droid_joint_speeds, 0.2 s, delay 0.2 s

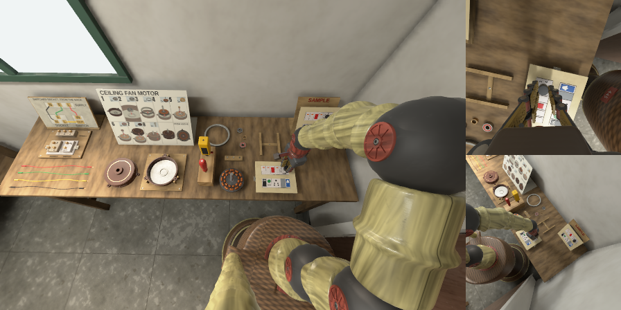R joints -14 -4 49 109 -7 25 75, 418 82 91, 3 -4 -100, -82 -57 0, 22. Torso joints 239. Camera 32 214 908, 39 15 -91, 35 -94 0

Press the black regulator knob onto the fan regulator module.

[0.01, 0.04, 0.04, -0.02, -0.01, -0.06, 0.00, 0.90, 0.000]
